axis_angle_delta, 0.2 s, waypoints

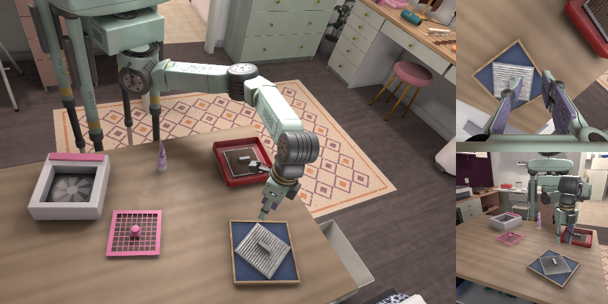R 837 -13 110, -1 0 -100, -27 96 0, 36. Base. Camera 997 -475 790, -40 56 -73, 69 71 16

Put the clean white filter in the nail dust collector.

position: 3.8 -2.8 -0.3; rotation: 0.01 -0.08 -1.00 6.0
base: 0.0 0.0 0.0
